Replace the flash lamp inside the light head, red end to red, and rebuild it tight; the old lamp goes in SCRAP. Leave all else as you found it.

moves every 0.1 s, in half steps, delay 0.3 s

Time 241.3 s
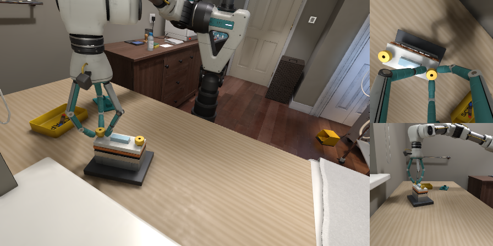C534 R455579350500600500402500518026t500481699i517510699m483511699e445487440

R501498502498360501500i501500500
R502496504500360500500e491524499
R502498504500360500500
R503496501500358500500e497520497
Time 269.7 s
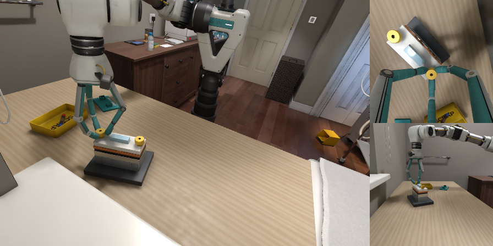C534 R455579350500600500400500491019t500484699i514507699m487509699e443490440

hold
hold
Ri480497493m511485494
hold
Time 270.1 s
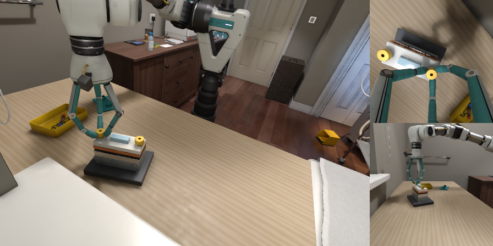C534 R455579350500600500404500527019t500484699i515506699m488510699e444488440

Rt500505498i490498497m506493497
R503496501500498500500t500501500i501499500m501501500
R503496501500492500500t500499500i501500500m500501500
R503498501500480500500t500498500i501500500m499501500
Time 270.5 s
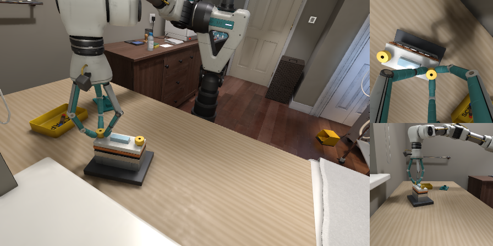C534 R455579350500600500404500528019t500484699i514507699m487509699e444488440

R503498501500470500500t500498500i502501500m499500500
R503498503500466500500t500498500i502501500m498501500
R503498503500468500500t500504501i494499500m499498500
R503498503500478500500i494499500
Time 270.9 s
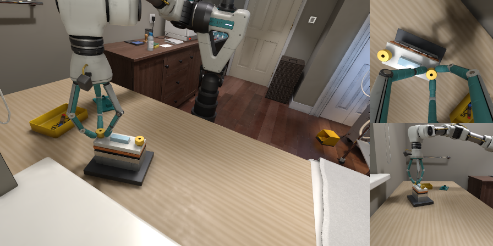C534 R455579350501600500403501524023t500482699i516507700m486511700e444488440

R503498503500486500500t500505500
Rt500504498i493496497m506496498
Rt500512495i484490493m516490494
Rt500519492i474484488m524486490
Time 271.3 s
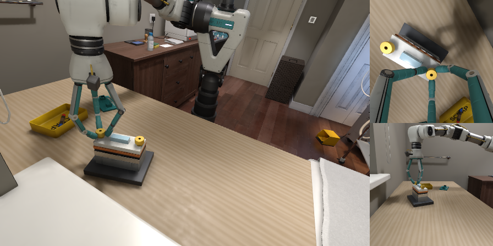C534 R455579350501600500400501508023t500483700i515508700m484510700e443489440

R503496503499502503500t500520492i473484487m525486489
R502496504499506503500
R501496502500516500500i474483487
R501496502500530500500e507500495
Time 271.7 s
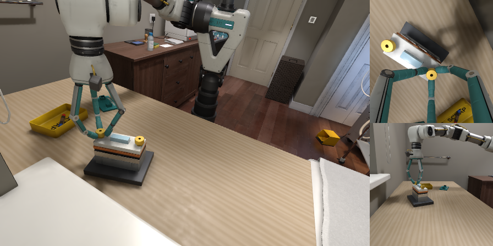C534 R455579350501600500400501505019t500485699i514508700m486508699e443490440

R501496502500540500500i474483488
R503496501500544500500t500516494i478486490m520489492
R503496501500540500500t500513496i481490493m515490494
R503496501500532500500i479491492m514489494
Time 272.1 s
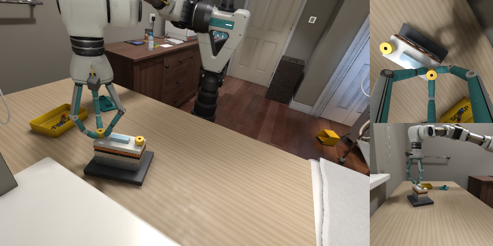C534 R455580350500600500401500512018t500485698i514507699m486509699e443489440

R503496501500522500500t500514495i477492491m514487493
Rt500516494i474491489m516484492
Rt500518493i471490488m518482491
Rt500519493i470490487m519481490
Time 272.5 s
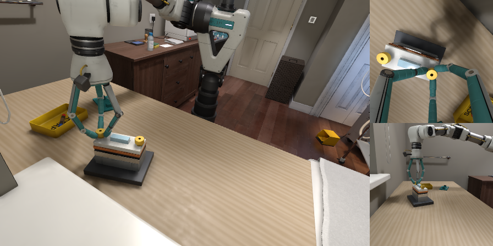C534 R455579350501600500406500534019t500485699i516504699m488511699e444488440

hold
Ri470491488m518480490
Rt500514495i477493492m514486493
Rt500505499i492498498m505495498
Rt500499500i501500500m499500500
Rt500499500i501501500m499500500
Rt500498500i501501500m498500500
Rt500498500i501501500m498501500
Rt500496500i504503500m496501500
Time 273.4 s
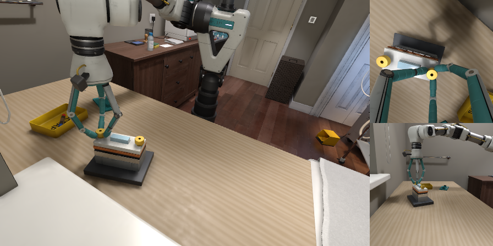C534 R455579350501600500408501538022t500484699i517505700m487512699e444488440

Rt500496500i503504500m495500500
Ri502505500
Rt500498501i500503500m497499501
R503496501
R503486501e506496498
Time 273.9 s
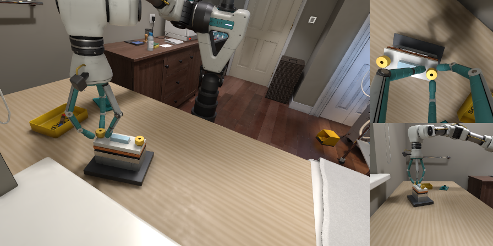C534 R455579350501600500408501539031t500478699i521509700m482513699e444488440

R503474503t500497500i502502500m498501500e504488498
R504452509t500492500i506505500m493504500e505476507
R508432523t500492500
R515420550
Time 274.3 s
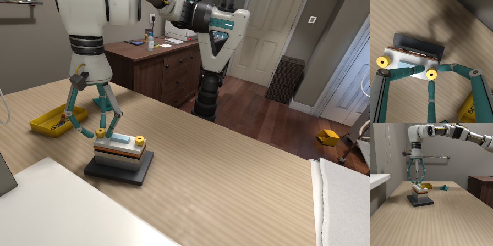C534 R455579350501600500408501538034t500477700i521511700m480512700e444488440

R525418580
R535422604i501500500
R539430618e455434593
R538440614
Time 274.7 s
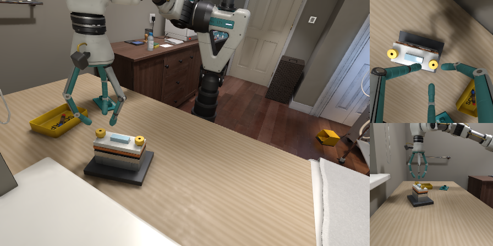C534 R456569354500600500408500538050t500469700i527516700m473516700e444482443

R535452603
R527466580
R520476557
R514486533
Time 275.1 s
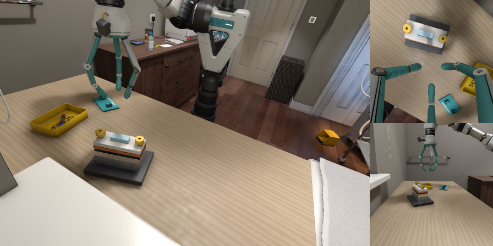C534 R461558372500600499408501538050t500468700i527516700m473516700e436470458

hold
hold
hold
hold
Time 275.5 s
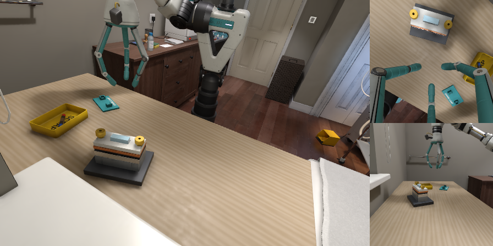C534 R463554381500600500408500538050t500468700i527516700m473516700e432467466

hold
hold
hold
hold
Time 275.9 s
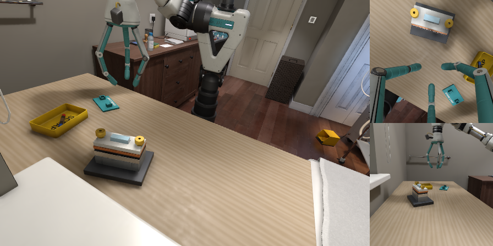C534 R464554381501600500408500539050t500468700i527516700m473516700e432466466

hold
hold
hold
hold
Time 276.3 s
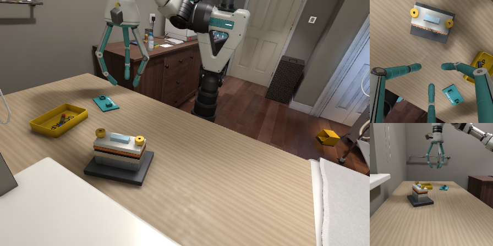C534 R464554381501600500408500539050t500468700i527516700m473516700e432466466

done
